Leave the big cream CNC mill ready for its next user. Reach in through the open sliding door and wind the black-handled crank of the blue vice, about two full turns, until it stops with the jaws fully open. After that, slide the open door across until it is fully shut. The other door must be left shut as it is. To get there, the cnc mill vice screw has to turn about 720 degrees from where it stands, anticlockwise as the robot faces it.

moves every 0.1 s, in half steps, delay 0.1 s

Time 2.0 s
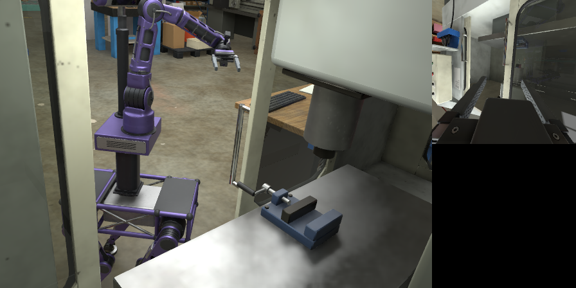C526 R524591611511519402599499511080e441545642

hold
R496504493503506497500
R492510481511514493500
R487516470519520492500
R483520463522526489500
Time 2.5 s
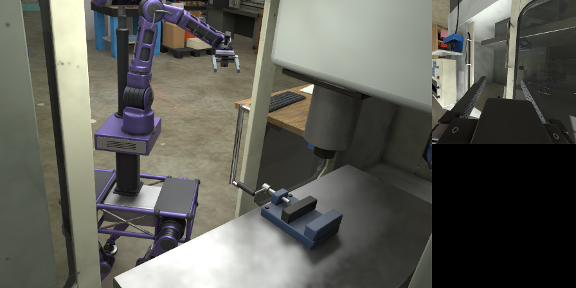C526 R523592608505524403600495504080e442545642

R482520459522530487500
R483520461522530487500
R480522459522530487500
R481522461520530487500
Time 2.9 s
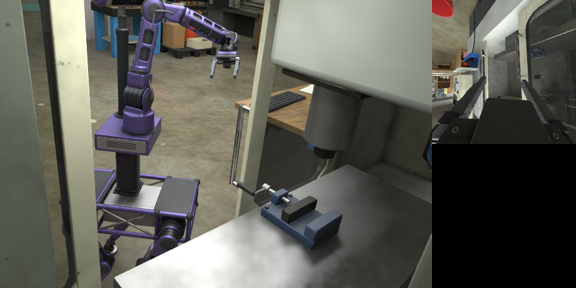C526 R519596599487540409597487481080e444546642

R483520461519530485500
R483520461519530485500
R483520461519530485500
R483522463519532485500
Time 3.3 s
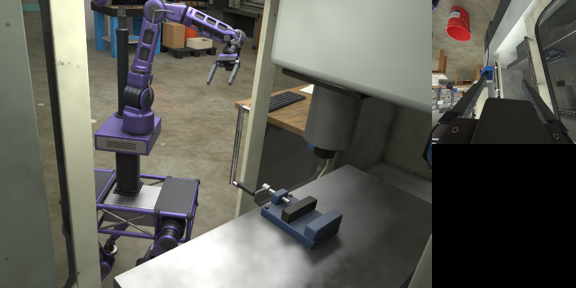C526 R516600592475553419590482460080e446546642

R483520463517532484500
R485520462517532484500
R485520462517532484500
R485520462514532482500
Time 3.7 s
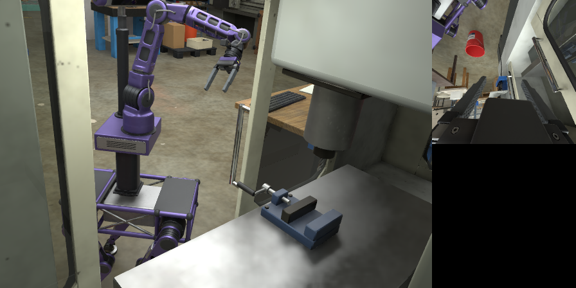C526 R512605583464567435575479438080e450547642

R485520460514530482500
R487520462514530482500
R489520461514532480500
R489518461512532481500e523506495
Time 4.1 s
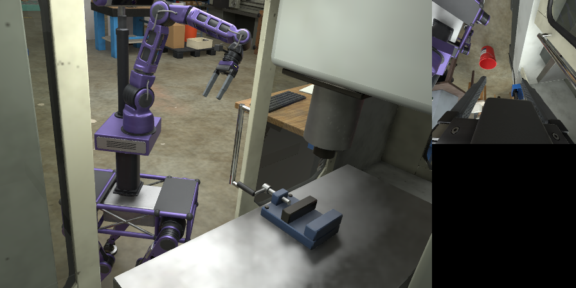C526 R509610574460579454553479418080e455548641

R489518461512530481500e525506492
R491520461512530479500
R491518461512532479500
R491518461512532479500
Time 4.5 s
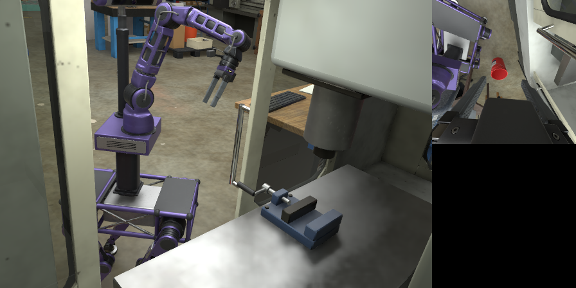C526 R507614566463587469532481407080e460549639

R493518461512530479500
R493518459511530477500
R493518461511528477500
R495518460509528475500
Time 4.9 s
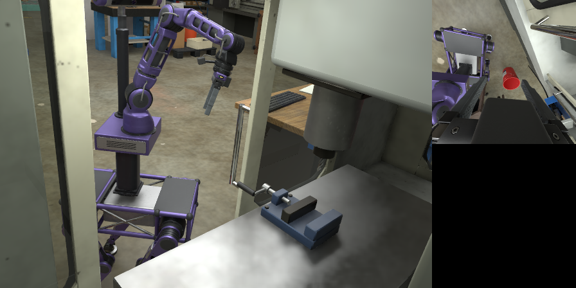C526 R505618558472595485507486401080e465550633

R496518458509528475500
R496516458509528475500
R496516458509528475500
R496516458511528475500
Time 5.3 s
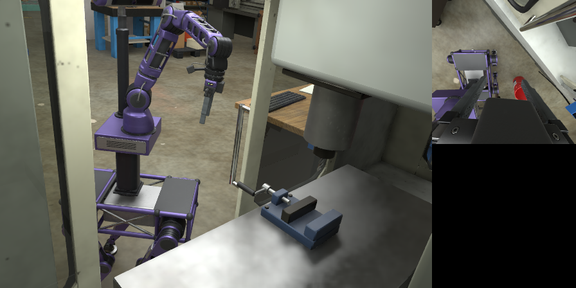C526 R504622548490599498482496402080e467551626

R498518457510528473500
R500516457508526473500
R501514459508526473500
R502516456510526473500
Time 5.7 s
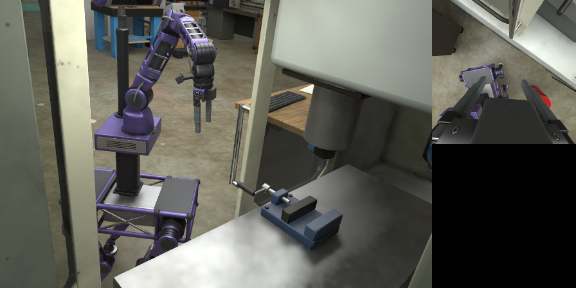C526 R503626538509599505463508408080e468553619

R500514455510524471500e509514459
R502514454510524471500e507514459
R504514454510524471500
R504512454510522473500
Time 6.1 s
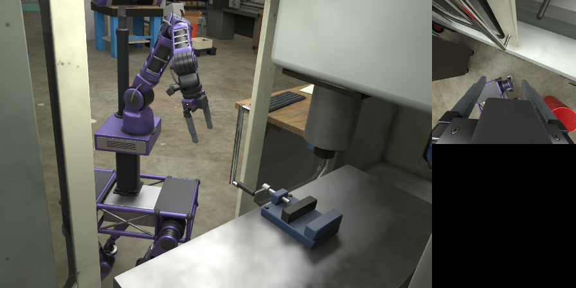C526 R504629530528595509451523416080e470556610

R504512456512522473500
R504512456512522471500
R506512454510522471500
R508512453512522471500
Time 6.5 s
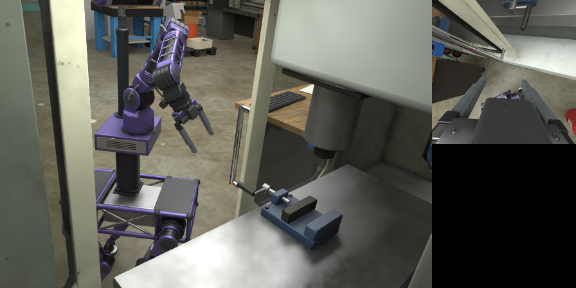C526 R505632519552585511444543429080e470559600

R508512453512520471500
R506512454512518471500
R508510455514518470500
R510512453514520470500
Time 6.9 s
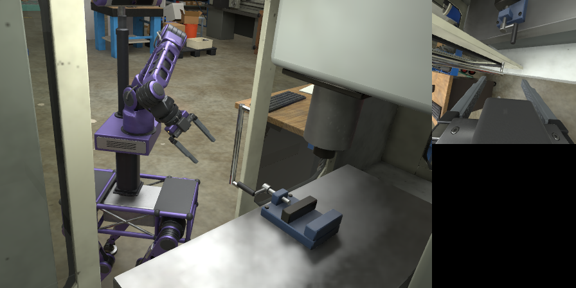C526 R506635509570571510446561442080e468564589

R512510452514518470500
R512510454514518472500e497536451
R512512454514518472500
R514510454516516472500
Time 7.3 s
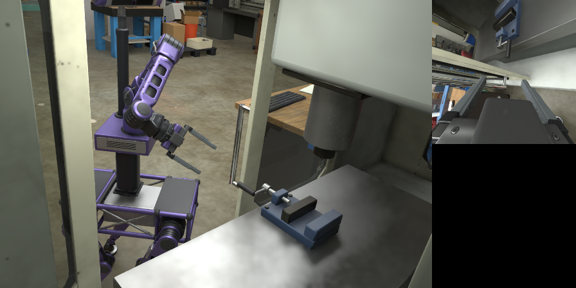C526 R509637499584553506454578457080e467570578

R512510452516516472500
R514510454514516472500
R515508460515514474500
R512508462514510478500
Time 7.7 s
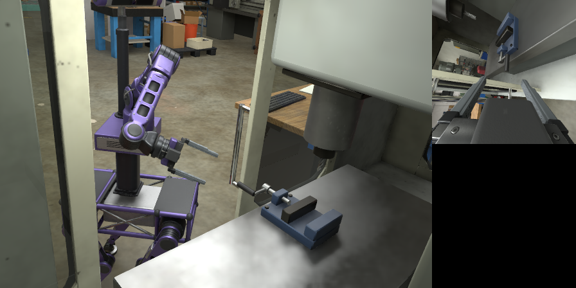C526 R512639489594534501467590471080e465578568

R508506473509508486500
hold
hold
hold
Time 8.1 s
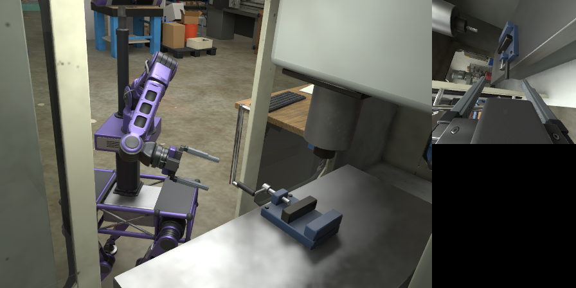C526 R514640485597526499474594478080e463583563

R504504499502500498488
R524520497508496490500
R544538496514494482484
R560544494520492479500
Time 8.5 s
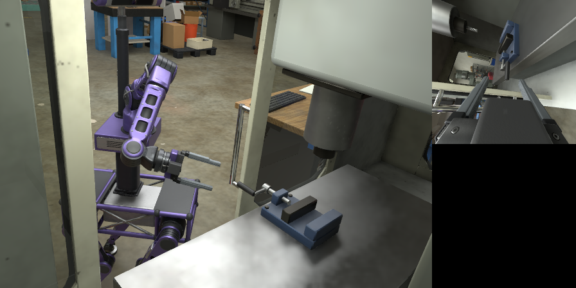C526 R517643484598521501479596481061e463586562

R567536497521492477491
R576528499520492479500e518568473
R580518502516494482496
R575510505511496487500
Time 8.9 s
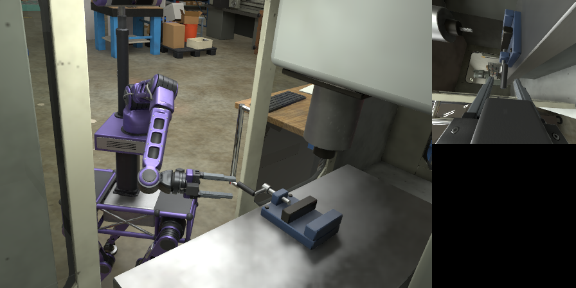C526 R530650484599507508494600494047e465600554

R559504505505498493497
R543500507502500498500
R532500505
R516500500
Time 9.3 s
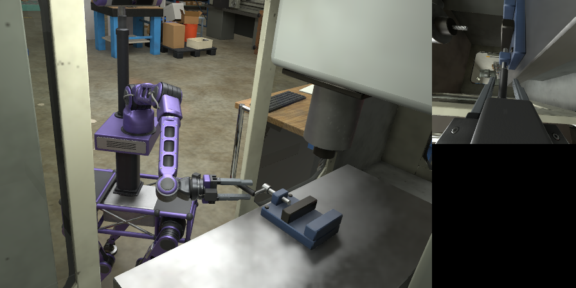C526 R544651485599500511500600499040e469606554

hold
R500500500
R500500500500500500475
R500500500
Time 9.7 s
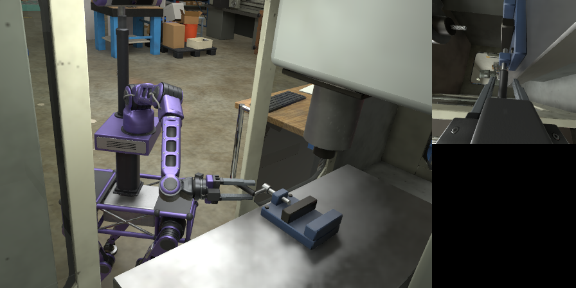C526 R545651485599500510500600499040e470607554

hold
hold
R500500502500500500497
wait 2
R500488500
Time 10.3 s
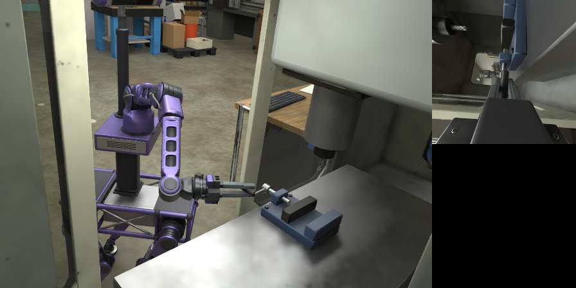C526 R545651485599500510500600499017e470607554

R500472502
R508454506500498500500
R516446515502496500500
R529448526500494500507
